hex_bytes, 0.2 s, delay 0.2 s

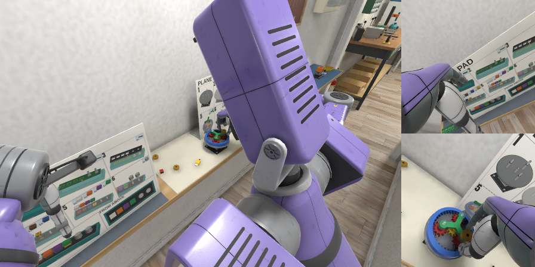R 122 567 769, 1 100 0, -71 1 70, 17, tips 15 24 124, 15 70 125, 7 43 73, -10 40 65. L -276 370 227, 0 100 0, 76 0 -65, 96, tips 15 12 123, 21 -106 124, 4 -106 125, -13 -107 122. Base. Camera 1544, 2 61 80, 100 -3 0

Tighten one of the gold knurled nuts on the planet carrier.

7FD80180A7F67F93C2D20800800800800800800800800800800800800800800800800800800000800800800800800800800800800800800800800800800
